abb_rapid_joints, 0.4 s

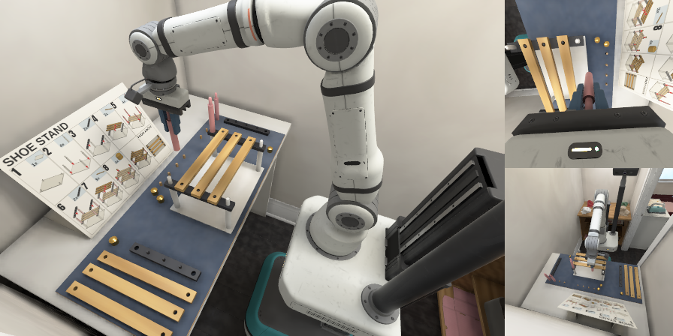R joints 0 16 93 0 70 90, 571 -6 1134, 0 -1 -100, 100 -1 1, 18. Torso joints 503. Base. Camera 198 428 1572, 20 -64 -74, -93 -35 6
MoveAbsJ [0.5,16.4,93.3,-0.4,70.1,90.4], vmax, fine, tool0;
g_MoveTo 17.8;
Set_torso [502.7];
Set_base [0.0,0.0,0.0];

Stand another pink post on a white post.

MoveAbsJ [-8.2,14.1,95.0,-0.1,70.8,98.9], vmax, fine, tool0;
g_MoveTo 9.9;
Set_base [0.1,0.0,0.0];
